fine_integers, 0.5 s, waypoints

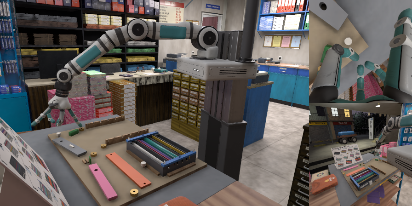R 816 -73 61, 24 1 -97, 31 -95 7, 21, tips 0 -19 132, 111 -36 131, 11 15 133, -11 15 133, -109 -35 133. Base. Camera 689 1080 485, -30 -91 -27, -95 31 2
81650,-7319,6136,30462,4943,3715,2142,0,-1897,13239,11101,-3603,13094,1094,1525,13264,-1069,1497,13260,-10892,-3516,13283,0,0,0

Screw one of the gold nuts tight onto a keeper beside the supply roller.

81194,-7269,5008,30465,4945,3712,2181,0,-1874,13227,11297,-3660,12897,1102,1550,13282,-1084,1519,13278,-11178,-3625,12993,-3,0,0
